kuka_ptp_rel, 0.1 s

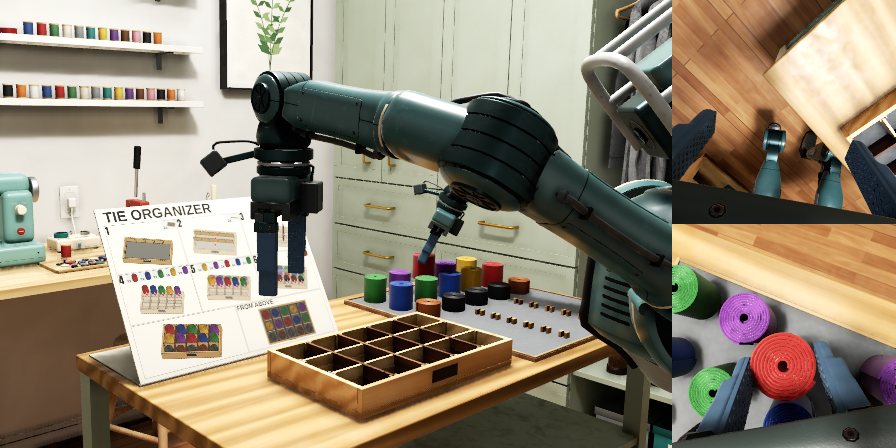R joints 73 85 -61 59 -87 77 -26, 441 -689 99, 42 -1 -91, -2 -100 0, 50. L joints 125 27 -112 69 -60 97 -142, 533 182 242, 0 0 -100, 0 -100 0, 110. Torso joints 269. Base. Camera 289 1025 443, 21 -97 -16, -98 -21 2

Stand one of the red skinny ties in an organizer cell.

R: PTP_REL {A1 0.09, A2 0.41, A3 0.46, A4 4.47, A5 -0.43, A6 0.61, A7 3.72}
R: GRIP(45.4)
L: PTP_REL {A1 -0.02, A2 -0.06, A3 0.00, A4 -0.07, A5 0.00, A6 0.02, A7 -0.01}
